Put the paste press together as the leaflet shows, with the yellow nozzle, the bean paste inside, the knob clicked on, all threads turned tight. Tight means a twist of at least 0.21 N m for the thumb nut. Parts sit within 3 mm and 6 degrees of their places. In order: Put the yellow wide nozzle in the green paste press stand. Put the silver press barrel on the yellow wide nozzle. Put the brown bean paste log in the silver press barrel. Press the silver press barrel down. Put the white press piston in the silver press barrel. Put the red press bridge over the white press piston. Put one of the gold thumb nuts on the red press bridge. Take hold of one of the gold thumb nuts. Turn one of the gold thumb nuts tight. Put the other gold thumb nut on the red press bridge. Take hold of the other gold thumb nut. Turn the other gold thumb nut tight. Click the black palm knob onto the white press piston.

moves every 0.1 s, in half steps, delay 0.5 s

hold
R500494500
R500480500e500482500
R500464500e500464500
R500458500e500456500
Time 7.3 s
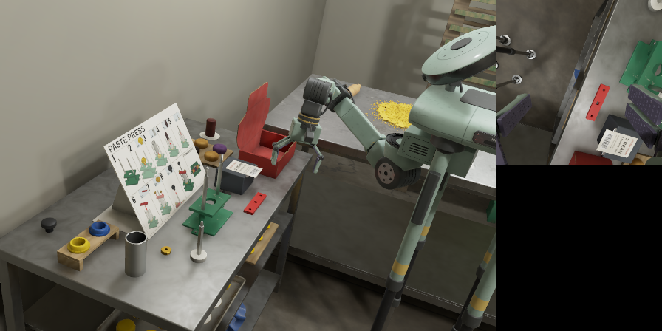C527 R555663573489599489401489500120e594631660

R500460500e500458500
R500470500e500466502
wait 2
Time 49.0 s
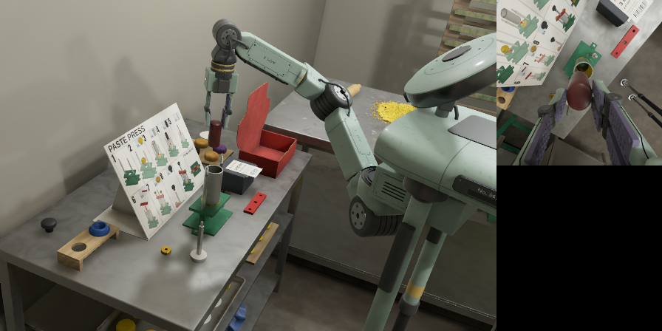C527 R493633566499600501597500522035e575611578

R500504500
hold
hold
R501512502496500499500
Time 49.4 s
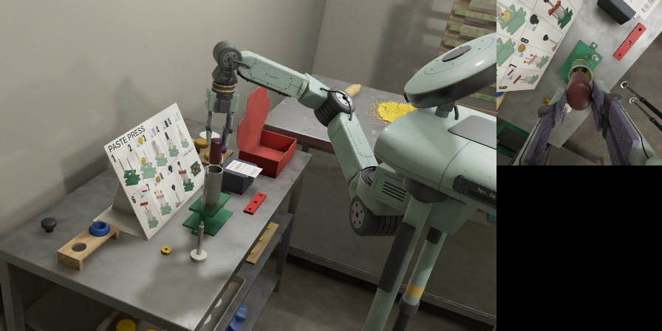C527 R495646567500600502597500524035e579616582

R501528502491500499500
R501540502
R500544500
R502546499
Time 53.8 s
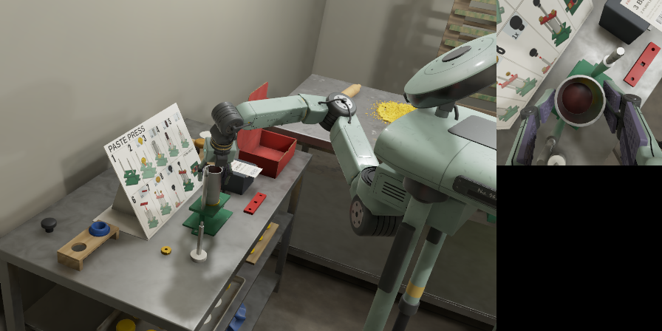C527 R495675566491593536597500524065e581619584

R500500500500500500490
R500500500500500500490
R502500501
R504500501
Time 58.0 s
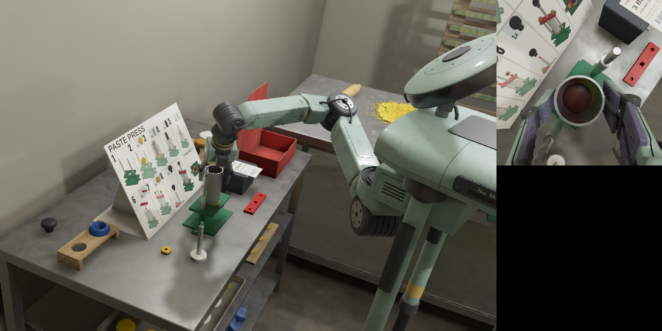C527 R495674566491593536597500524064e582618584

R496454440499468504500
R495490428498464507500
R494512425498462507500
R493518429497462505476
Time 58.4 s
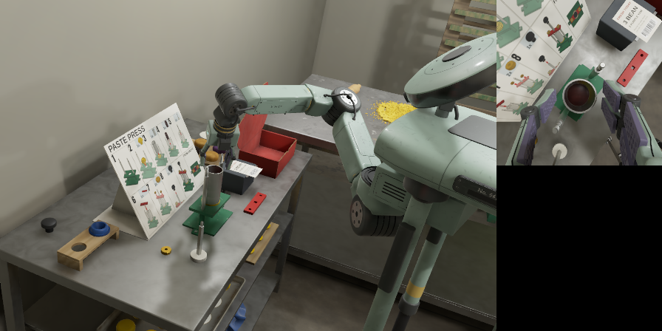C527 R495657565489593536596500527064e582612581

R494518433497462503500
R495518437499464502500
R497520436502466499500
R495522437506466498500e465514496
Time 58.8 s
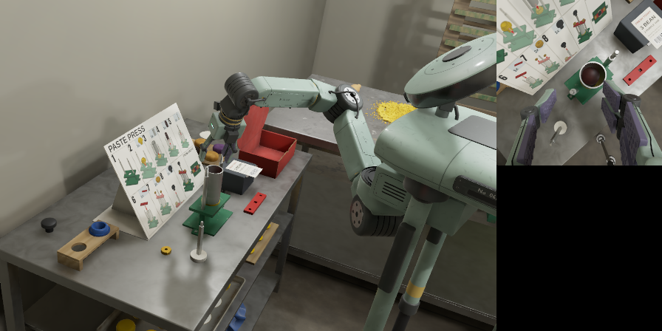C527 R494652550477592531586505551064e582612581

R495526435508466498500e450536501
R495530437508466498500e446544502
R496542439506466500500
R496550447504470501500
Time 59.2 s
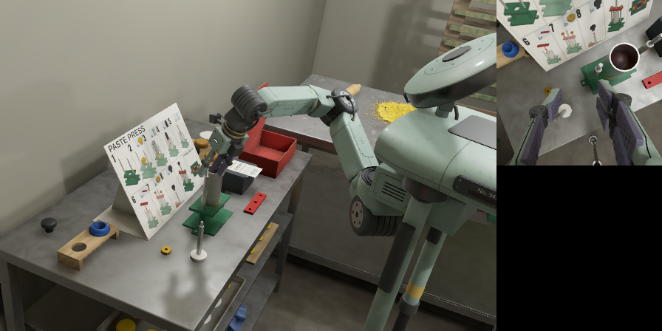C527 R493656536468592523569506572041e579615582

R498550465502476501500
R499542484500484500500
R500524494498492501500
hold
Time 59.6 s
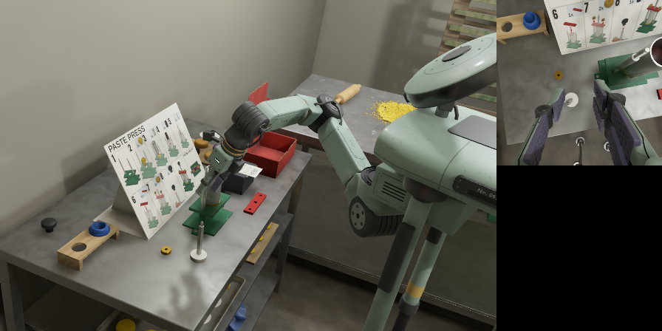C527 R492663523464591520549500587040e568622581

hold
hold
R500504500500506500500
R500510500500512500500
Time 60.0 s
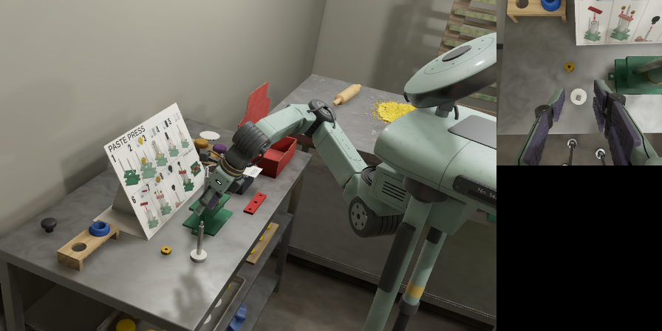C527 R491672518461591516537500593040e566626582

R500514500500522500500
R500516500500528500500
R498520499500534500500
R500528500500534500500
R500554500500522500500
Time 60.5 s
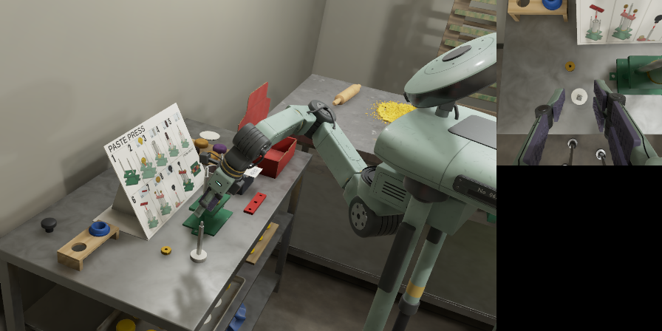C527 R491672517461591517539500592040e565626582

R500574500
R500572500e487536504
R502548499500500500500
R502524499
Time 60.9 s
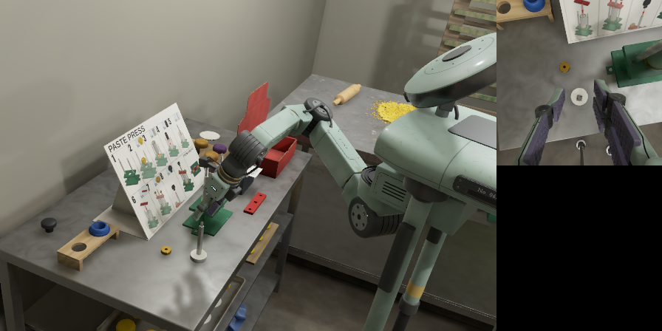C527 R491676517466591525558500581040e561623578

hold
hold
hold
R500500500500500500466
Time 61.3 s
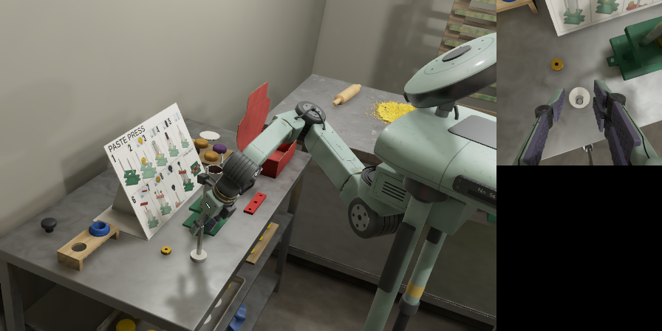C527 R491690518467591527563500577040e558629578

hold
hold
hold
hold
hold
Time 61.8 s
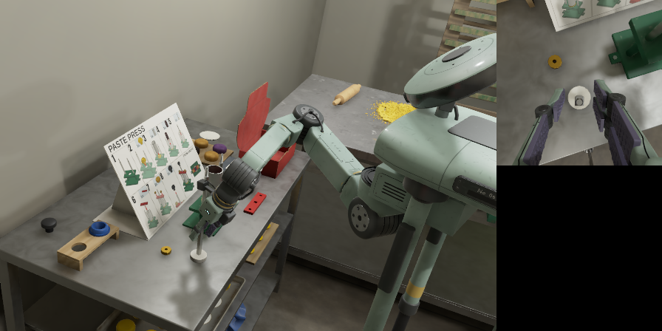C527 R491692517467591527563500577040e557629578

hold
hold
hold
hold
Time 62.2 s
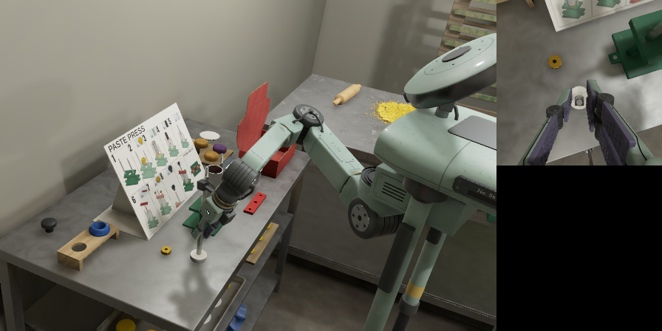C527 R491692517467591527563500577011e557629578

hold
hold
R501482502
R506462506500498500500
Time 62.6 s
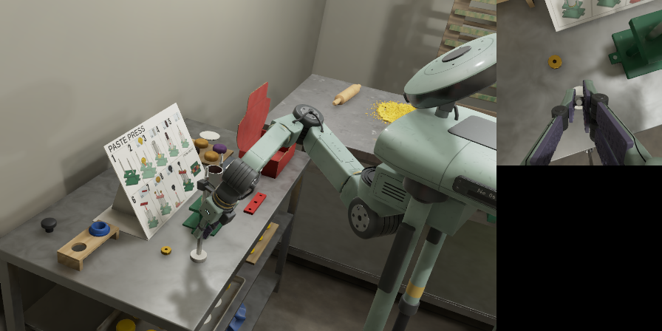C527 R491692517467591527563500577010e557629578

R519440521500496500500
R535428538500494500500
R544422547500492500500
R548420554500492500500
R548422554500490500500e585498526
R547422557502490499500e580504523
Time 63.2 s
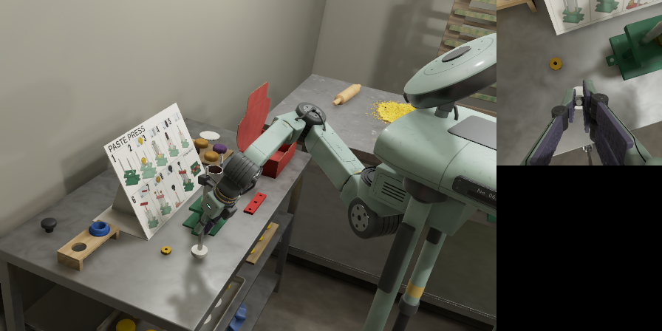C527 R493685519467591526562500578010e562626580

R540418561501490498500
R525416561499490498500
R505416563500488500500
R489416566502488499500
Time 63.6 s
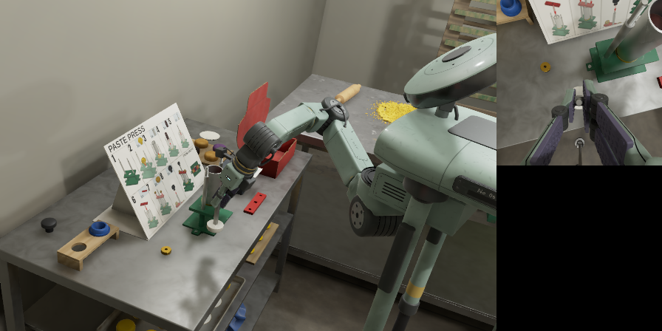C527 R503668530465591524557501582010e580624586

R472416565502490499500
R461422562501490502500
R452436567501490502500e480494496
R451456572501490502500e476502497
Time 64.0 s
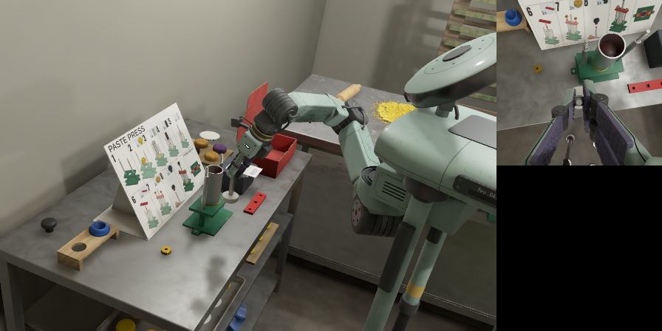C527 R509650543463591520550501587010e594624589

R461510558502492501500
R474556537502494501500
R486566521501496502500
R496550507500496500500
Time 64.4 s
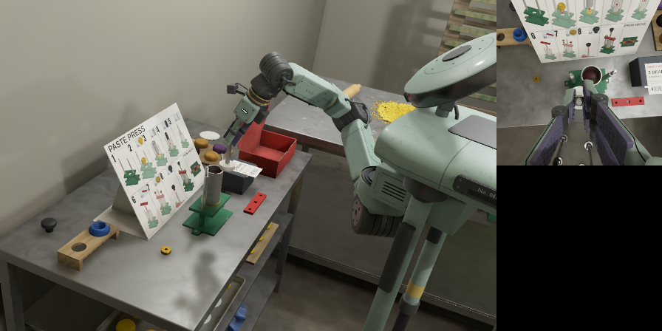C527 R501633558462591517542501591010e592622588

R500526500500498500500
R499508498
hold
hold
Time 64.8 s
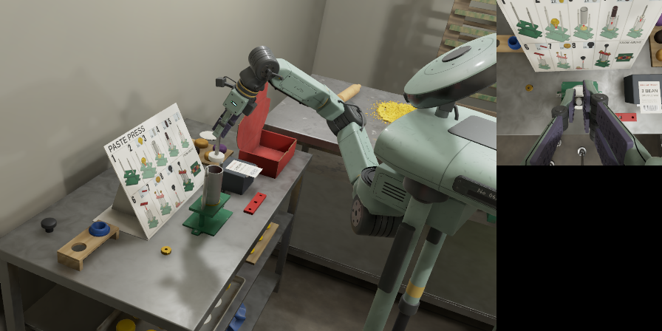C527 R495640567461591516538500593010e591628590

hold
R502504499
R502508499501500502500
R502510499
R502510499
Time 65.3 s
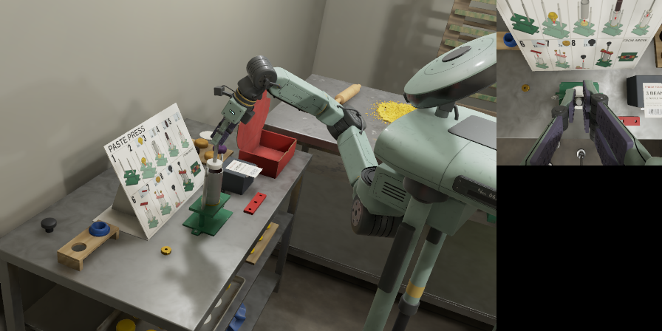C527 R495644567461591515537500593010e592630590

R502512499
R500512500
R500510500
R500510500
R502510499
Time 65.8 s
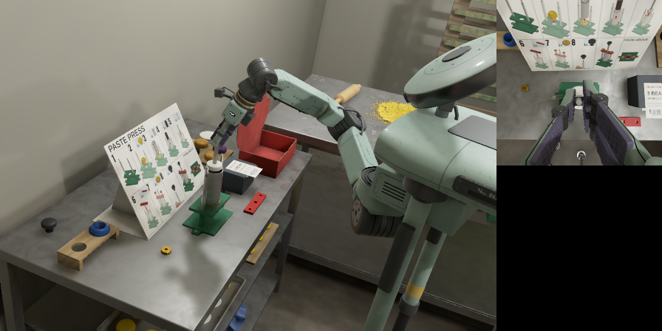C527 R495646567460590516537500593010e593631591

R502512499501498502500
R500512500
R500510500500500500500
R500506500
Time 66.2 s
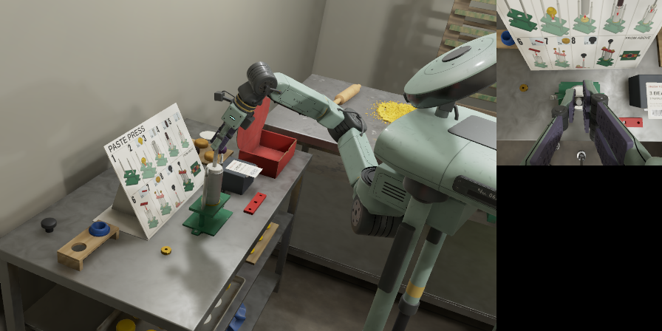C527 R495648567460590516537500593010e593633591

R500504500500500500516
hold
hold
hold
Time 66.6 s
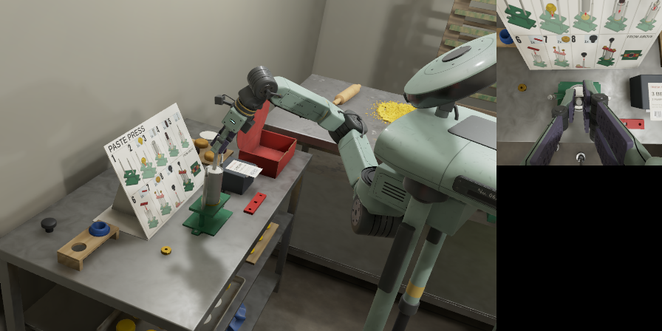C527 R495651567459590515536500593010e594634592

hold
hold
hold
hold
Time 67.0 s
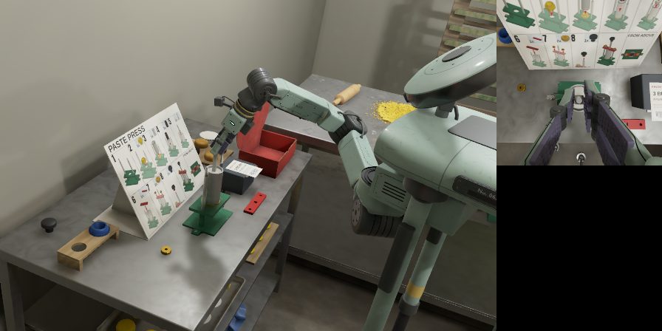C527 R495652567459590516536500593020e594635592

R500482500
R500462500
R502436499499496498500e487470491
R508426500499492496500e491466490
R534458500500482494500e527468494
R558508499503472491500e559494503
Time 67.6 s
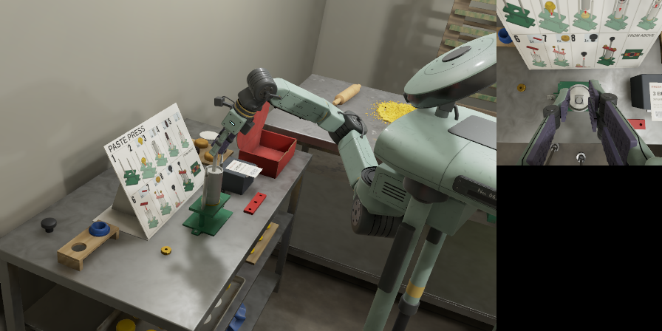C527 R495651567460590515536500593026e594634592

R563540502507470489500
R554552500511470488527e552522507
R546552500513472488500e545516503
R542548500515474489500e536514502
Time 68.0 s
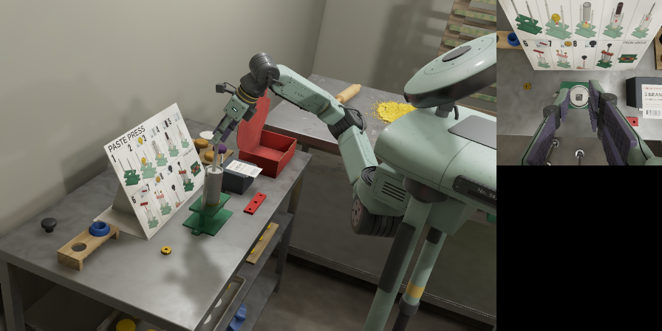C527 R497638567460591513532500595026e595627590

R540544500515474489500e539504498
R536542502518474490500e546488492
R537542503518474490500e542496493
R535544506518474490500
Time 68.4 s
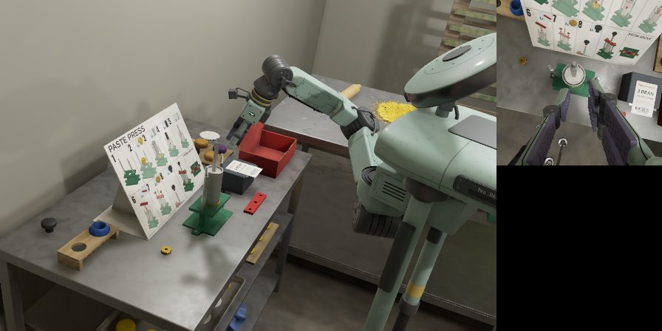C527 R509647567465593511510492599028e606631591

R531544512519474492500
R527544513519474492500
R526544517514474491500
R523546522511472488500
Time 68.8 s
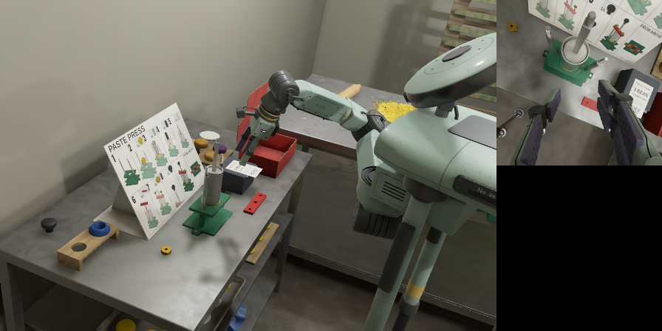C527 R518656567469594517490479597053e615631590

R521548527507470488500
R517548528504470486500
R514546531500470485500
R511544534497470484500
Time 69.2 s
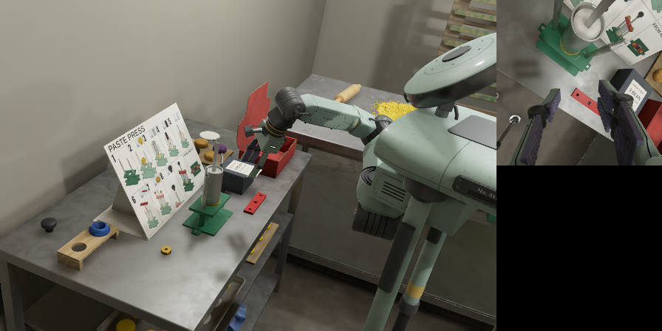C527 R524666569471593523470468590053e622636590

R509544537495470485500
R507544536493472483500
R507544536490472482500
R509546537490472482500
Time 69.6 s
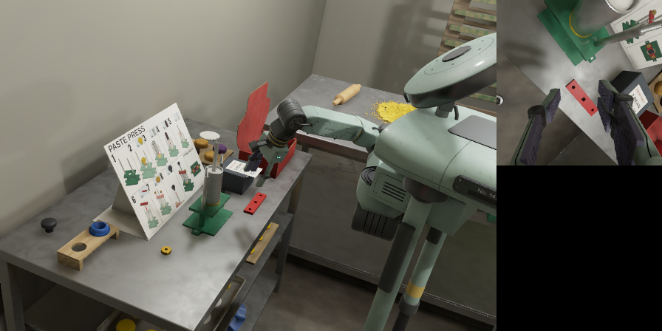C527 R528676575475594521447468579053e627644590

R510548539490470482500
R508552541490470482500
R509556543493472483500
R508558539496474487500
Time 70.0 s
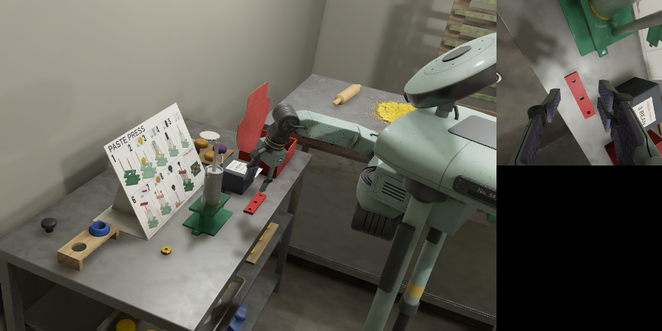C527 R530686583483598512428479566053e627649591

R507550529500478492500
R504538520501486498500
R503522510502492499500
hold
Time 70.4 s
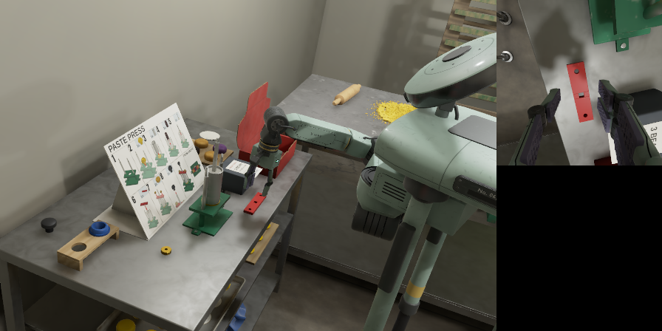C527 R532697591495600501413495550053e624653592

hold
hold
R500508500
R498516499500502500500
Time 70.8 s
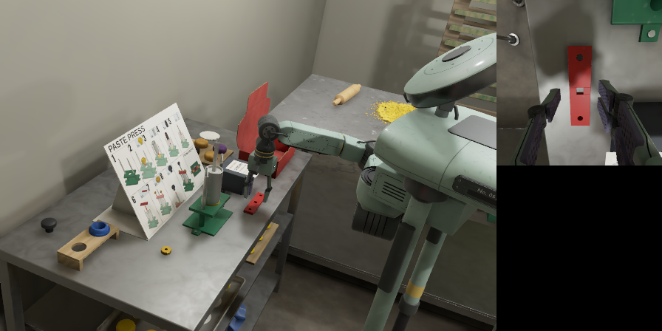C527 R533706597500600499407500537053e623657592

R499520498
R499516498
R500510500
R500506500
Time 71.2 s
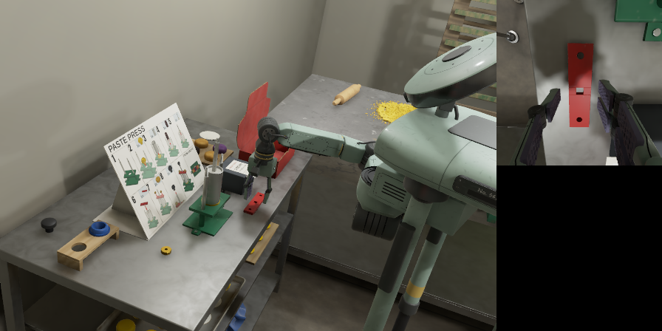C527 R534707597500600500407500537053e623657592

hold
hold
R500500500500500500474
hold
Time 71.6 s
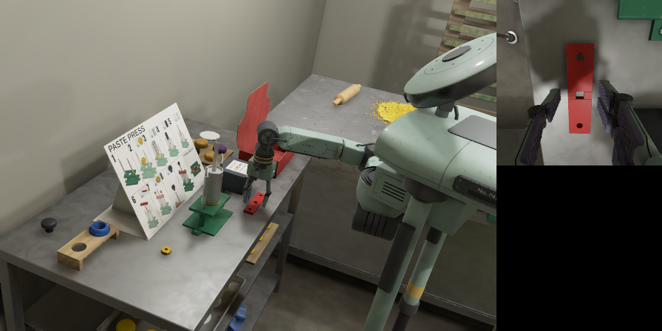C527 R533711597500600500407500537053e623658592

hold
hold
hold
hold
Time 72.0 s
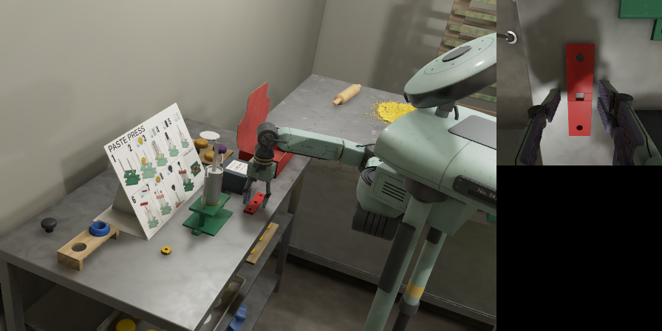C527 R533711597500600500407500537052e623659592

hold
hold
R500500500500500500490
hold
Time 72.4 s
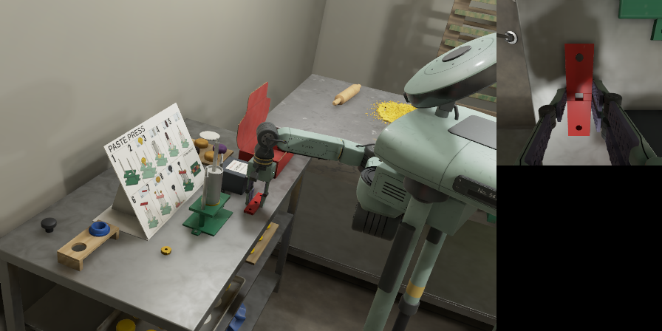C527 R533711597500600500407500537034e623659592

hold
hold
hold
R499482498
R498464494502500501500e498490501
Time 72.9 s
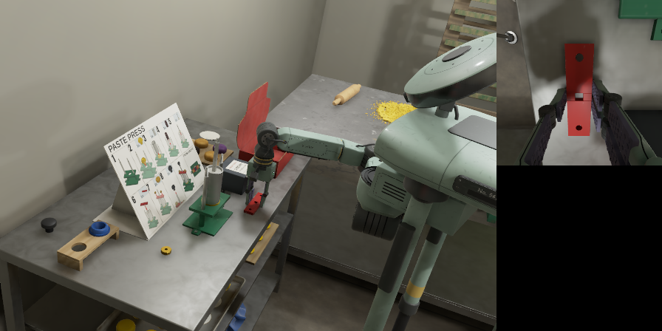C527 R533711597500600500407500537034e623659592

R494440479506500505500
R491424463511500507500
R488414454517500514500
R486414448521500521500
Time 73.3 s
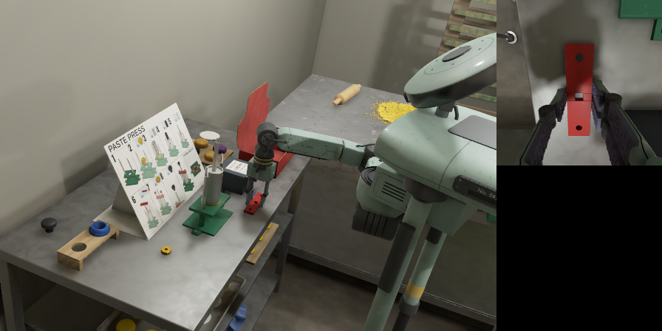C527 R533710597500600500407500537034e623658592

R486412446524500524500
R485412444522500525500
R485414444517500522500
R485412444510498518500
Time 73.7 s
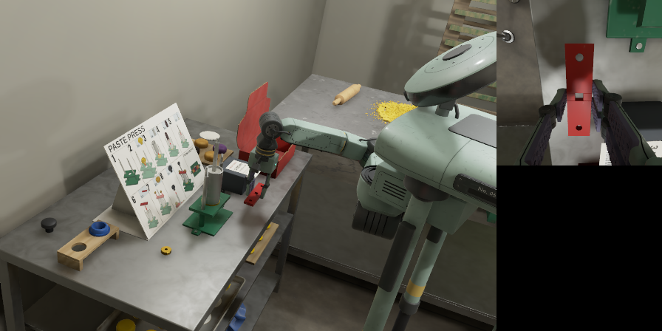C527 R532695590494599508407491537034e624651591

R478410450504498511500
R472410456498498507500e466432492
R462410466e464418486
R455408476495500504500e455426484
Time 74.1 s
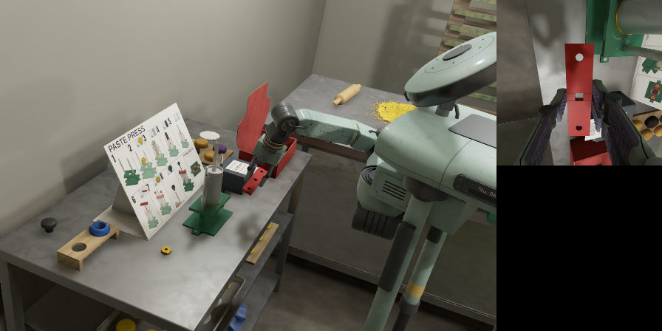C527 R528676578477594524411469534034e626642590

R446406487492500500500
R444414496489498493500
R441416499485498484500
R441418499482500476500
